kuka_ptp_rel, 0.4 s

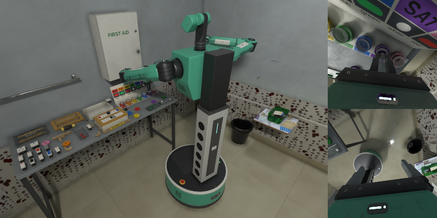R joints 105 80 -94 131 -81 97 -127, 404 -364 1075, 0 0 -100, -1 -100 0, 110. L joints 72 25 -89 78 -104 80 -97, 657 118 825, -1 -1 -100, 49 -87 0, 19. Torso joints 656. Base. Camera -866 780 1605, 75 -40 -53, -49 -87 -3

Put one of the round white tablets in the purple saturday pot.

L: PTP_REL {A1 0.04, A2 -0.06, A3 0.00, A4 -0.16, A5 0.07, A6 0.09, A7 -0.12}
L: GRIP(34.0)
